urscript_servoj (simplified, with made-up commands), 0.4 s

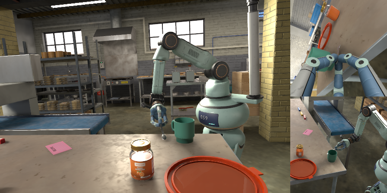R joints 22 48 118 101 72 9, 498 31 50, 56 77 -32, -19 -26 -95, 0, tips 0 -10 146, 6 3 146, -6 3 146. Torso joints 292. Camera 1075 708 334, -58 -80 -16, -80 60 -6
servoj([0.3893, 0.8392, 2.0565, 1.7692, 1.2626, 0.1502])
rq_move(255)
set_thumb([0.000, -0.010, 0.146])
set_index([0.006, 0.003, 0.146])
set_middle([-0.006, 0.003, 0.146])
set_torso([0.292])

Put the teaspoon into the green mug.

servoj([0.2554, 0.5216, 2.1001, 1.6533, 0.8985, 0.5105])
set_thumb([0.000, -0.004, 0.143])
set_index([0.001, 0.000, 0.143])
set_middle([0.001, -0.001, 0.142])
